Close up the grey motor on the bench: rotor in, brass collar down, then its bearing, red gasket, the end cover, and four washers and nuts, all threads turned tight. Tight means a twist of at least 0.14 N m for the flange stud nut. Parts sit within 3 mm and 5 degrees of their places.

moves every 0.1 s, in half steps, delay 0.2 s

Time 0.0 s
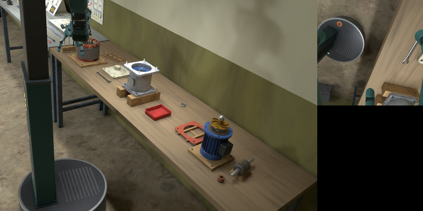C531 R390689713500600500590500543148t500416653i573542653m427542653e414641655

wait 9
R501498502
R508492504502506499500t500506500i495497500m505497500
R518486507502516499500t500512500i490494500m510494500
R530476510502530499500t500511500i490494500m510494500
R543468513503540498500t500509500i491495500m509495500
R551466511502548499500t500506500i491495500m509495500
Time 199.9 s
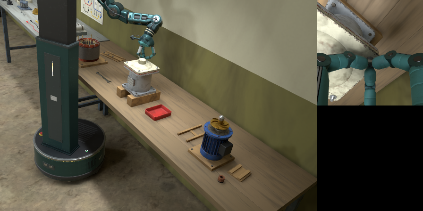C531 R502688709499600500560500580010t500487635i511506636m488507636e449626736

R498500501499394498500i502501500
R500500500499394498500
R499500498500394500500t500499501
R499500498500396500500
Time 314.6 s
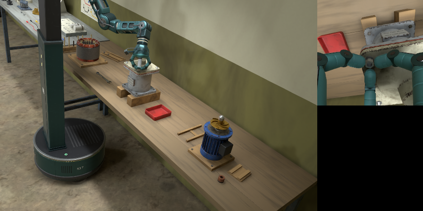C531 R496688663500600501493499600017t500483636i514508636m485508636e441638714

R499498498499436498500
R499500498499478498500
hold
hold
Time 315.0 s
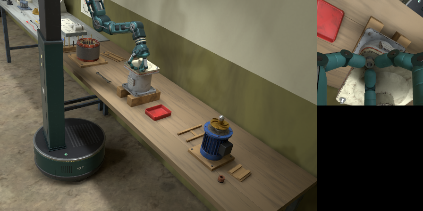C531 R496688663500600500439500579017t500483636i515508637m485508636e433643715

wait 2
R498500501
hold
R498500501
hold
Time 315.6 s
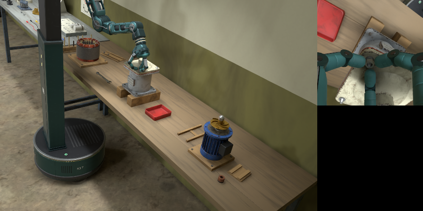C531 R496688663500600500439500579017t500483636i515508637m485508636e432643715

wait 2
R500502500500502500500t500505500i496497500m504498500
R502502499500512500500
R502500499501548502500t500505500i495497500m504498500
R498500501501588502500t500499500i495497500m504497500
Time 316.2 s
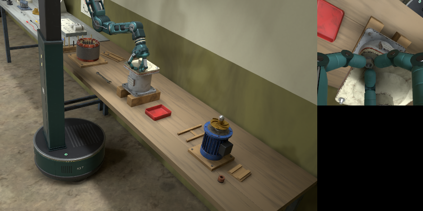C531 R496688663500600500440500580014t500485637i513508637m487508636e432643715

R500502503500606500500t500500499i499499499m501499499
R501502502498610501500t500504497i496498496m505497496
R500502500501612502500m504498496
R500502500500612500500
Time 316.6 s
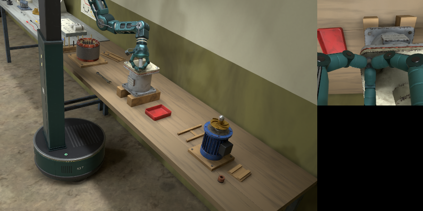C531 R496688663501600501500499600009t500486637i510506637m489506637e438640715

R500500500500610500500m505497497
R500500500501608502500i496497497m506496496
R500500500501602502500t500504498i495497497
R499502498501596502500t500505497m507495495
